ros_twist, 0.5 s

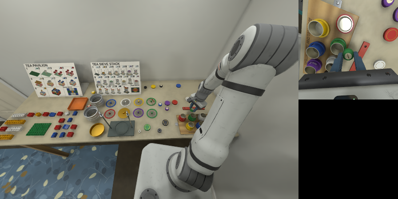R 463 -107 97, 0 0 -100, 82 58 0, 29. Base. Head 8 51. Camera -1 161 731, 62 9 -78, 14 -99 0

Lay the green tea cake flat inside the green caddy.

twist: {linear: {x: -0.049, y: -0.023, z: 0.000}, angular: {x: 0.00, y: 0.00, z: 0.00}}
gripper: {position: 0.020}
cmd_vel: {linear: {x: 0.000, y: 0.000}, angular: {z: 0.000}}
head: {pan: 0.00, tilt: 0.00}
